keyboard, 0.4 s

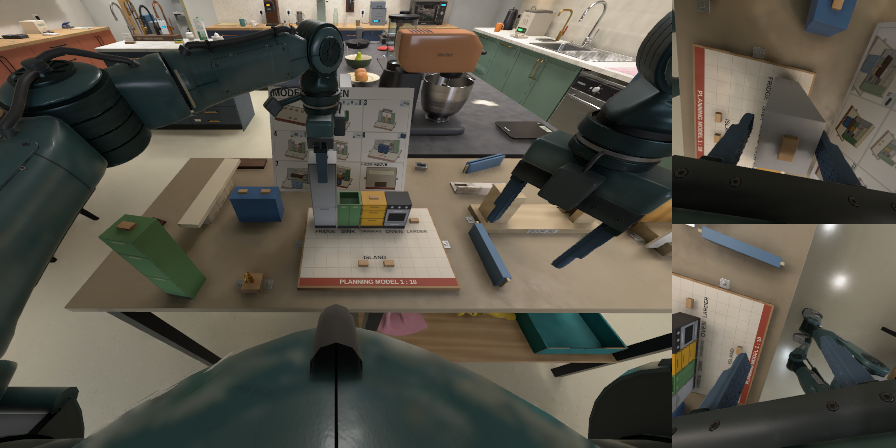R 264 235 201, 0 100 1, 51 1 -86, 82. L -27 274 429, 0 100 1, 1 -1 100, 68. Base. Head 0 47. Camera 466, 0 73 68, 100 0 0

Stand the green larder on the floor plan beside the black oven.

L> a5 r62 s2
